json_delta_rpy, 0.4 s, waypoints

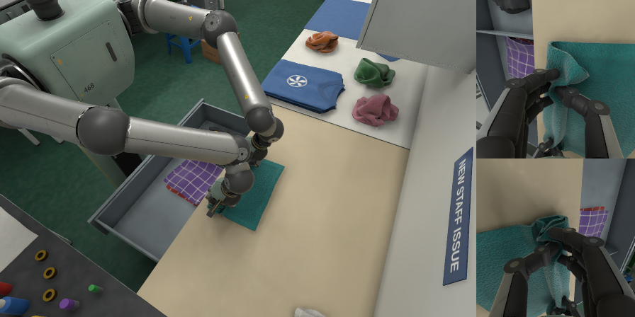R 556 -65 819, -39 3 -92, -92 -1 39, 1, tips 0 -5 142, 23 0 143, 0 14 148, -23 5 145. L 553 114 821, -40 -2 -92, 92 0 -40, 3, tips 0 8 142, 23 -3 144, 0 -13 147, -23 -6 145. Base. Camera 832 -357 1592, -32 49 -81, 87 49 -4

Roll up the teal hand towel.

{"right": {"position": {"x": 4.3, "y": -1.7, "z": -3.2}, "rotation": {"roll": -0.5, "pitch": -0.8, "yaw": 0.0}, "grip": 0.00, "thumb": {"thumb_x": 0.0, "thumb_y": 14.5, "thumb_z": -8.1}, "index": {"index_x": 0.0, "index_y": -2.0, "index_z": -1.4}, "middle": {"middle_x": 0.0, "middle_y": -17.4, "middle_z": -7.1}, "ring": {"ring_x": 0.0, "ring_y": -9.6, "ring_z": -4.6}}, "left": {"position": {"x": 3.9, "y": 2.3, "z": -3.8}, "rotation": {"roll": 0.0, "pitch": -0.8, "yaw": 0.0}, "grip": 0.00, "thumb": {"thumb_x": 0.0, "thumb_y": -15.2, "thumb_z": -8.0}, "index": {"index_x": 0.0, "index_y": 5.1, "index_z": -2.2}, "middle": {"middle_x": 0.0, "middle_y": 15.6, "middle_z": -6.8}, "ring": {"ring_x": 0.0, "ring_y": 8.6, "ring_z": -4.5}}}
